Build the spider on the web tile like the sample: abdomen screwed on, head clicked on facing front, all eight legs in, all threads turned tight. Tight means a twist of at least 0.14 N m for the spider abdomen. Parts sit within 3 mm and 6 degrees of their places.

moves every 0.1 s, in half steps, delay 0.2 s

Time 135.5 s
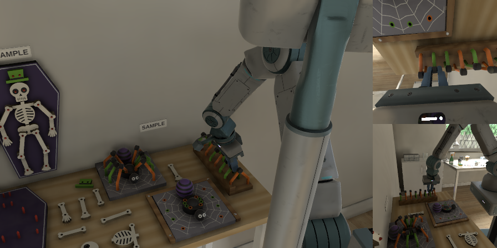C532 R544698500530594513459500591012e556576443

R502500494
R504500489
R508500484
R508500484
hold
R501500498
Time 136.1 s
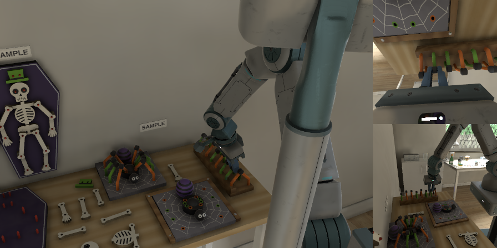C532 R545698498530594514458500591012e557575441

hold
R499500502
hold
hold
hold
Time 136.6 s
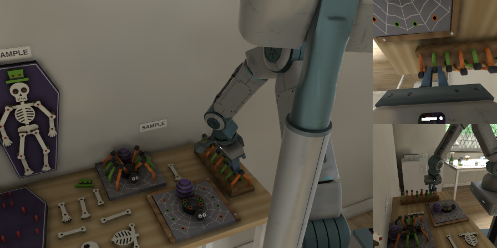C532 R545698498530594513459500591012e557575441

R500496500
R500490500
R500468500
R500442500
R500414500
R498400495500502500500
R479406471500510500500
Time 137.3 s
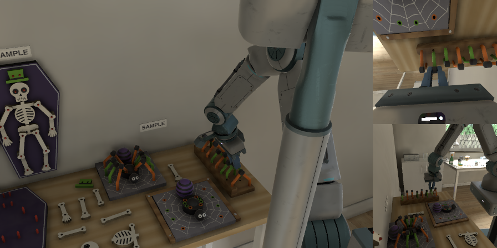C532 R545690498530594513459500591012e559570434

R457426443500520500500
R437458417500528500500
R427488403500532500500
R427518403500534500500
R436540414500530500500
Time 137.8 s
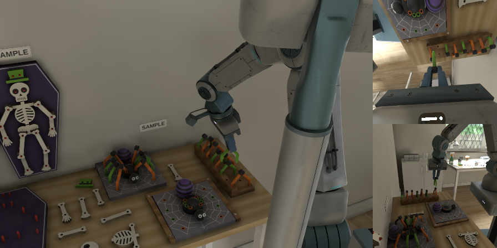C532 R535671485531594510473499596012e557563420

R460564447498518499500
R484580479
R497576497499502502500
R499556502
R500534500
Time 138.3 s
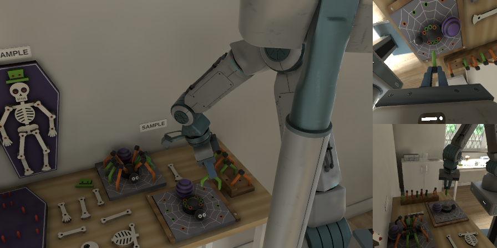C532 R524687470533594504490500600012e549567427

R500520500
R500512500
R500508500
hold
R502502501
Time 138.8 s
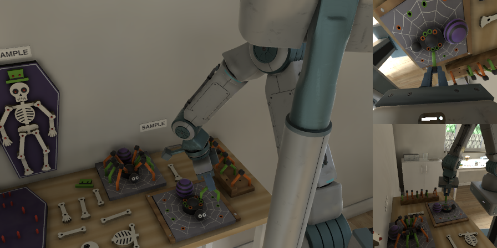C532 R524693470533594504490499600012e547570430

hold
R500500500
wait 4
R501504498498500499500
R501508496497500501500
R501510496
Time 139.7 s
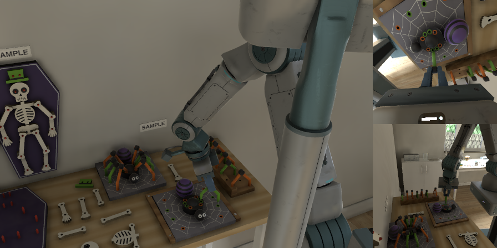C532 R524694470533594504490499600012e547570431

R501508498
R500508500
R500508500
R500508500
R500508500
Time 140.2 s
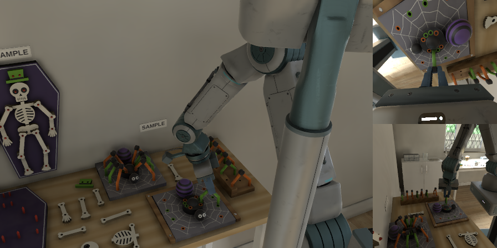C532 R524696469532595503490500600012e547571432

R500508500
R500508500
R500506500
R500506500
hold
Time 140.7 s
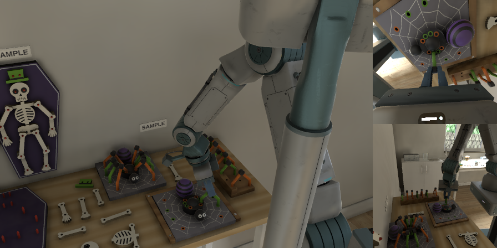C532 R524698470532595503490500600012e546572433

hold
R500500500500500500510
R500500500500500500506
hold
R500498500
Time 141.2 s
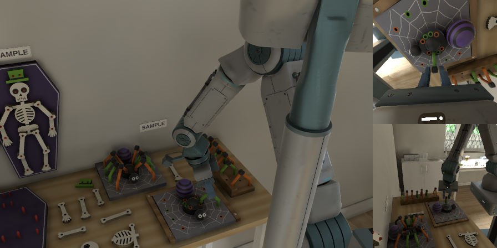C532 R524698470532595503490500600019e546572433

R500492500
R500472500
R502448501
R510432519498496506500
R523432543496490511500
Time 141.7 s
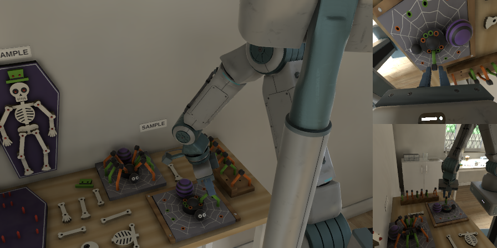C532 R524691470532595503490500599018e548569430

R538456576494482517500
R547482598492474522500
R552500611492472527500
R552502611494472528500
R547508597495474524500
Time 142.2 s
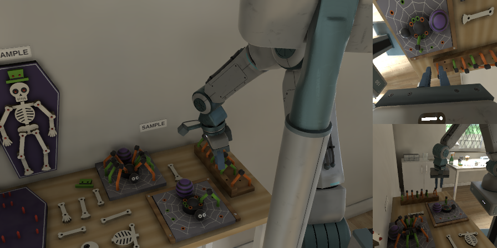C532 R535683492513599501471503596018e561568432

R538516580497478520500
R523530547500486513500
R508538518
R500532500
R498518499
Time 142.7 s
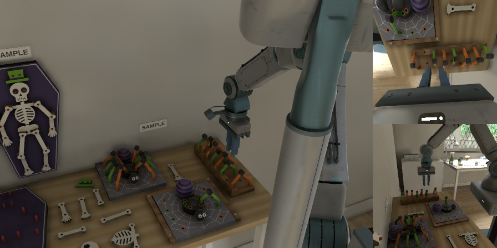C532 R542689506501600500458500591018e572576443

R500508500
R500504500
hold
hold
hold
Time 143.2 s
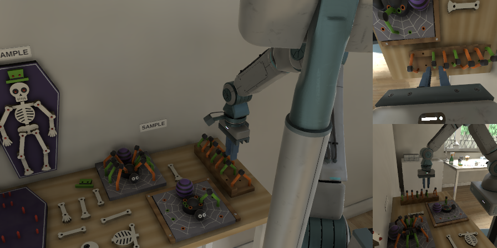C532 R542692506501600500458500591018e571577445

R499504497
R499510497
R501514498
R500516500
R500516500
R500516500
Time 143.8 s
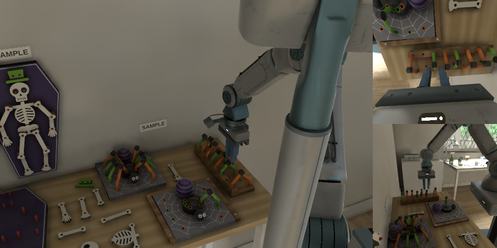C532 R542694506501600500459500591018e571578446

R500514500
R500514500
R500512500
R501510498
hold
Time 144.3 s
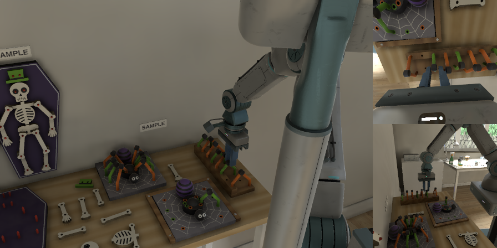C532 R542698506501600500458500591018e571579448

R500502500
hold
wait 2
R500500500499500502481
hold
hold
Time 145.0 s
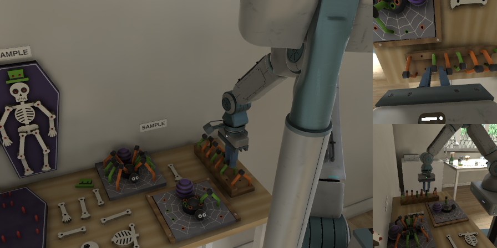C532 R542699506500600500458500591013e571580448

hold
R501498498
R501496498
R500480500
R500456500
R500426500
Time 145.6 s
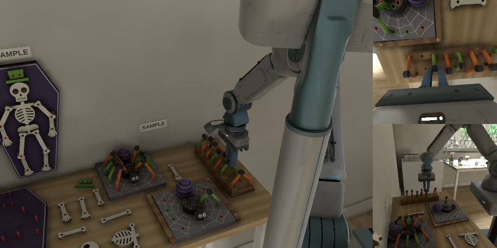C532 R542697505500600500458500591012e571579447

R500404500
R489402483499496497500
R468416454499490497500
R448444423500486500500
R434476403500482500500
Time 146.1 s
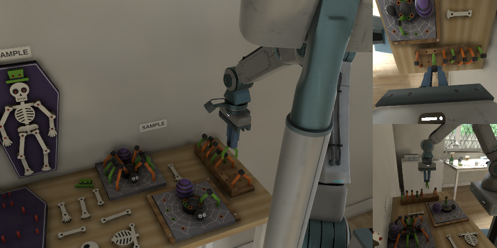C532 R539676502501600500456501590012e571570434

R431506398500482500500
R434528403500482500500
R451550426500486500500
R475572463
R493578491
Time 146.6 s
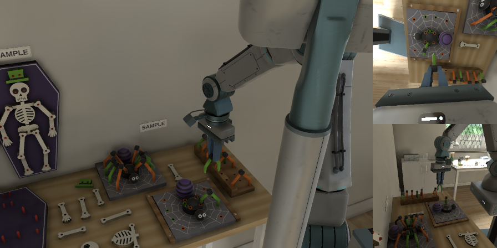C532 R523678478501600501443500582012e565564423

R500566500
R500546500
R500528500
R502516501
R502508501
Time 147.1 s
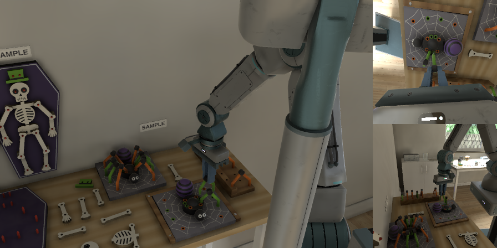C532 R522693477501600501442500582012e562569433

R500504500
R500504500
hold
hold
hold
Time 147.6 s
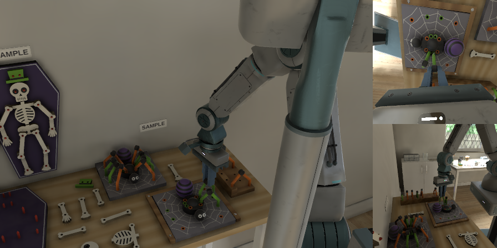C532 R522694477501600501442500582012e562569434

R500500500499500502500
R501504498
R501508496499502502500
R501508498
R500506500
R500506500
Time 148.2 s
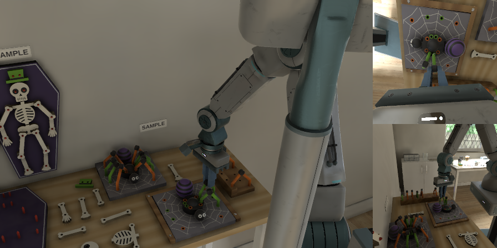C532 R522696476500600500443500582012e562570434

R500508500
R500510500
R502510501
R502508501
R500506500
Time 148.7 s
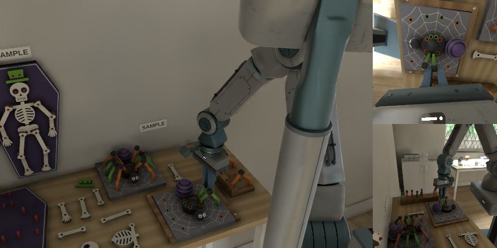C532 R522698476500600500443500582012e561571436

R500506500500500500500
R500504500
hold
R500500500
hold
hold
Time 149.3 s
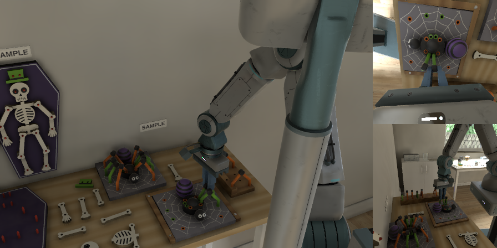C532 R522699476500600500443499582012e561571437

hold
hold
hold
R500500500500500500510
R500500500500500500504
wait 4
R500498500
R500496500
R502482501
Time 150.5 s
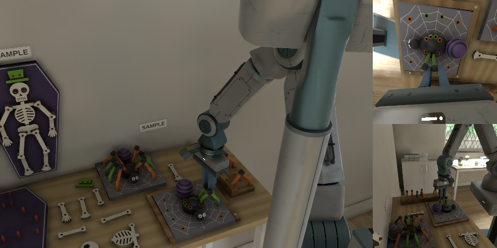C532 R522699476500600500443500582016e561571437

R502456501
R504440517500502500500
R513442550500506500500
R523458587500510500500
R530480614500512500500
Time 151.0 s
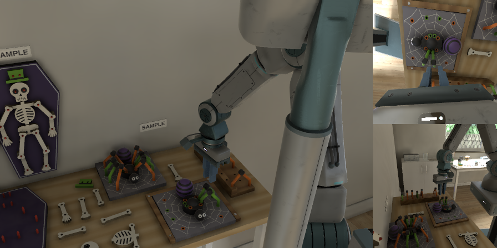C532 R523688481500600501444499583016e564568432

R532496627498514499500
R534502632498516499500
R531508623500514500500
R527522600502512501500
R517538568502508501500
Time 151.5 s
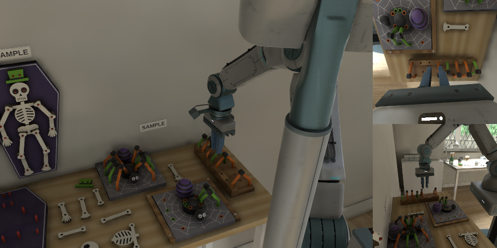C532 R533687515500600499456501590016e568579448

R509546533
R501544509
R499538497
R499528497
R500520500
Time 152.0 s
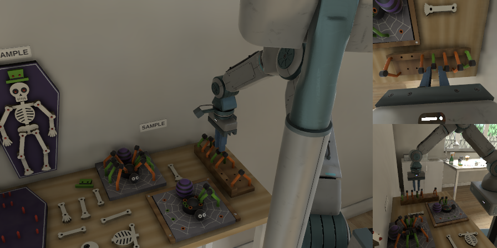C532 R534697521500600500458500591016e568588456

R500506500
R500502500
R500502500
hold
hold
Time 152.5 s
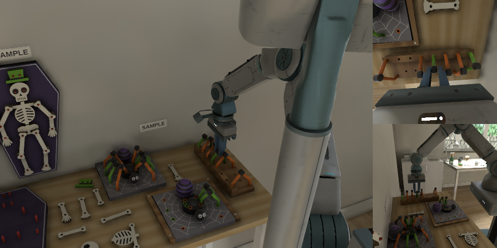C532 R534699521500600500458500591016e568589457

hold
R500500500500500500483
hold
hold
hold
R500498500
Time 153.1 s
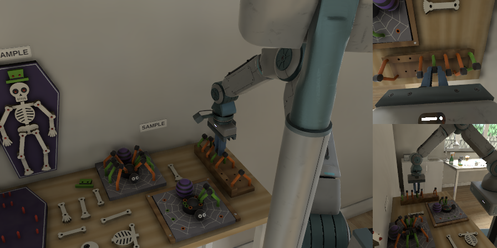C532 R534699521500600500458500591013e568589457

R500496500
R500480500
R500456500
R500426500
R500402500
R495400492498516499500
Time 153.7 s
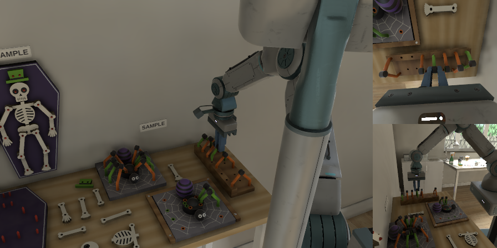C532 R534688521500600500458500591013e568585454

R483420472498546499500
R471448457498572499500
R466476449498586499500
R466496447498592499500
R465502446498594499500
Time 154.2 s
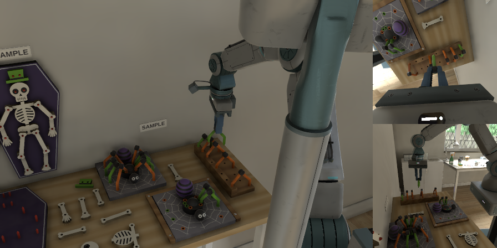C532 R529673513500600500502500600012e564575442

R463500446500596500500
R465500444500596500500
R467500445498594499500
R466500447498594499500
R465500446498596499500
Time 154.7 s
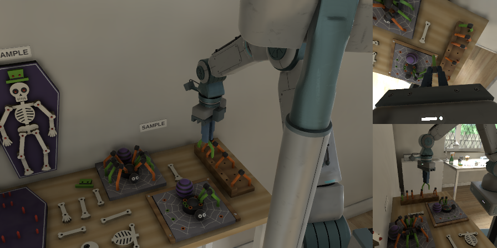C532 R519673498500600499582500558012e555569432

R465500446500596500500
R465500446500594500500
R465500446498594499500
R465500446498594499500
R465500446498596499500
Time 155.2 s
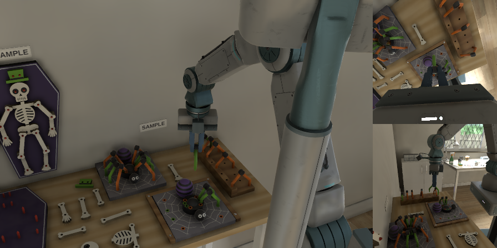C532 R510673485500600499599500485012e549566422

R465500444501596498500
R467500445501594498500
R466506447500594500500
R466520449500592500500
R473544458500576500500
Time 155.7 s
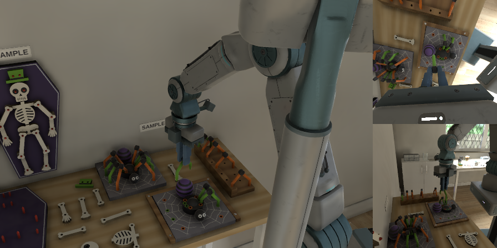C532 R501673471501600499553499415012e544564414

R484572475500542500500
R495582492500516500500
R500572500
R500550500
R502528501
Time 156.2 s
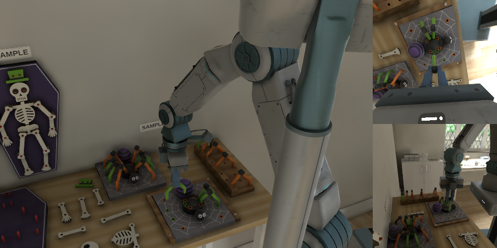C532 R497691465501600499520499402012e535568418

R500514500
R500510500
hold
R500504500
hold
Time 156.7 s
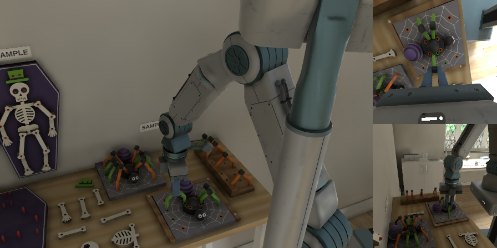C532 R497695466501600499520499402012e533570420

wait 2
R502500501498502499500
R502502501497502497500
R502504501
R500506500499500497500
R500506500
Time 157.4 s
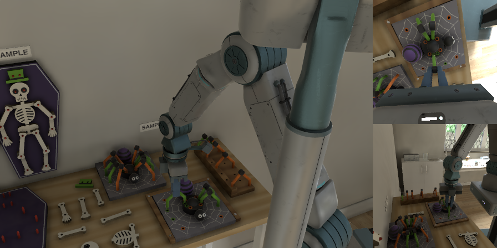C532 R497695466502600498519498402012e532570421

R500508500
R500508500
R500510500
R500508500
R500508500
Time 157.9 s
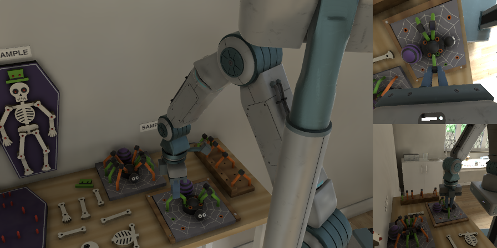C532 R497697466503600498519497402012e531571422

R501508498
R500506500
R500504500
R500500500
hold
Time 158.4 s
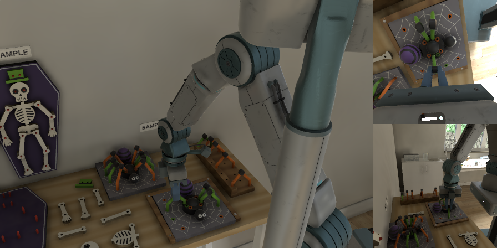C532 R497699466503600498519497402012e530572423

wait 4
R500500500500500500510
R500500500500500500506
hold
hold
R500498500
R500496500
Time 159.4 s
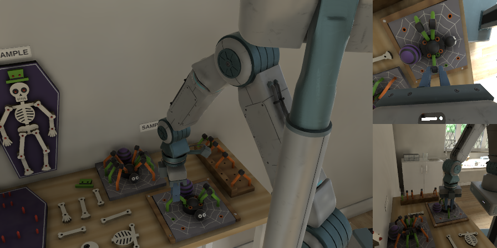C532 R497699466503600498519497402018e530572423

R500484500
R502462501
R504442508500490500500
R509440527499468502500
R516452549499442502500
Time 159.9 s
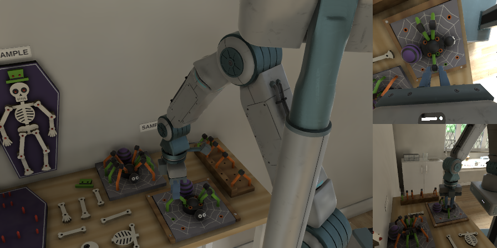C532 R497694466503600498520498402018e534569419

R523474564499424502500
R525492571499414502500
R524500573497410501500
R523502575499408502500
R524500573499408502500
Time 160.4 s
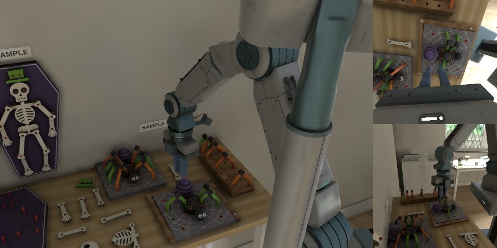C532 R502685480502600498572497430018e540570427

R526500574499410502500
R526500574499410502500
R524500573499408502500
R524500573499408502500
R524500573501408503500
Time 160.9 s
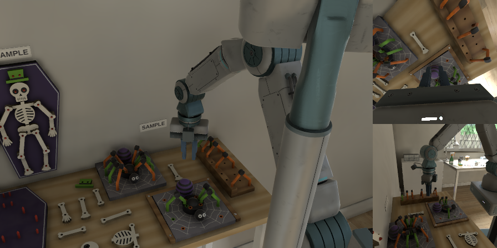C532 R509686499502600498600498505018e547576440

R523500575501410503500
R524500573501410503500
R524500573499408502500
R526500574499408502500
R526500574501410503500
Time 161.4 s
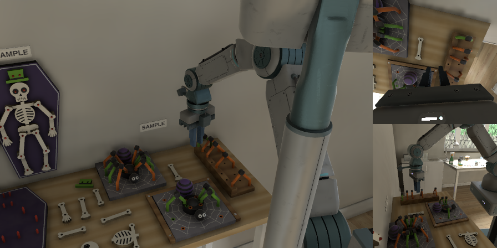C532 R516685520501600499558501582018e555586453

R524500573502410501500
R524500573502408501500
R521508570502414501500
R521526559501428503500
R514542542502448501500
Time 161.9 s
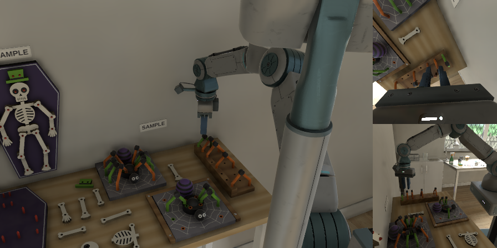C532 R523686539501600499481501598018e562600466

R508548520502474501500
R500542504
R498534499
R498526499
R500518500e506510507
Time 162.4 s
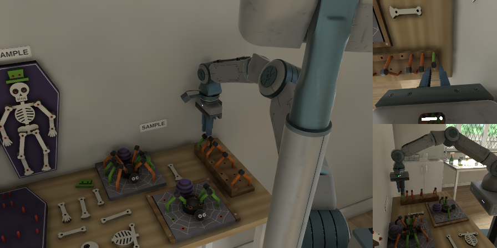C532 R525696544500600499458501591018e563609471

R500508500
R502504501
hold
hold
hold
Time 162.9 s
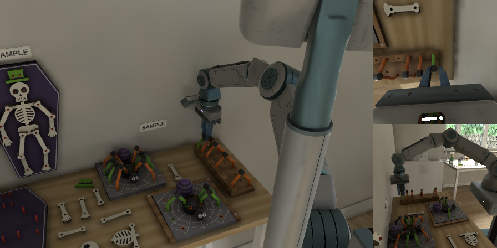C532 R524699544500600500459500591018e564610472

R500498500500500500481
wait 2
R500500500
hold
R500496500
R500484500
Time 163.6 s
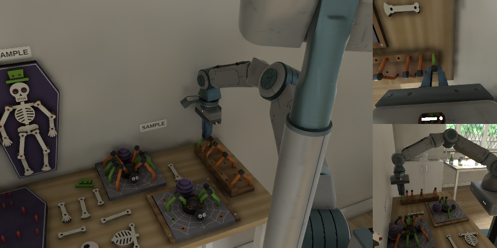C532 R524699544500600499458501591013e564610472

R500460500
R500434500
R500408500
R498400489500510500500
R490410464498532499500
